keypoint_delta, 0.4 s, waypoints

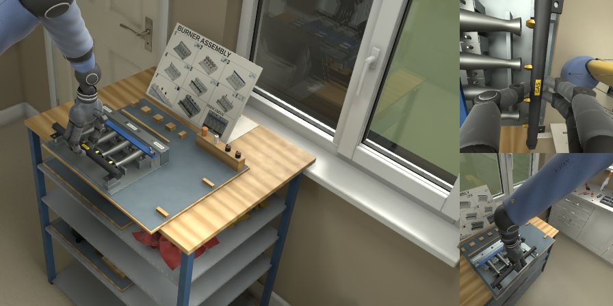R -330 1148 1407, -7 100 -6, -65 -9 -75, 18, tips 0 -21 175, 15 20 177, -15 19 178. Base. Camera 2131, 7 62 78, 99 -12 0

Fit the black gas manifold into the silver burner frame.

R501502501490498486509500509t500537478i500469486m500468485 B500500500
